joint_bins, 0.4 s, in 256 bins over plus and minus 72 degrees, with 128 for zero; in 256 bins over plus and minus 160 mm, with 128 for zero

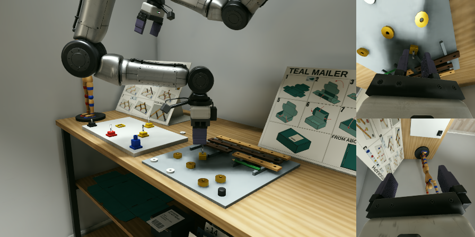R joints 54 -17 -57 73 39 -90 10, 494 237 396, 15 34 -93, -85 53 6, 94. L joints 10 28 -96 113 7 -85 1, 73 61 72, 0 0 -100, 100 -6 0, 31. Torso joints 542. Camera -702 146 336, 97 -3 -25, -3 -100 -1

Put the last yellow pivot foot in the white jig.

128 128 128 128 128 128 128 255 127 127 128 126 128 129 128 84 128
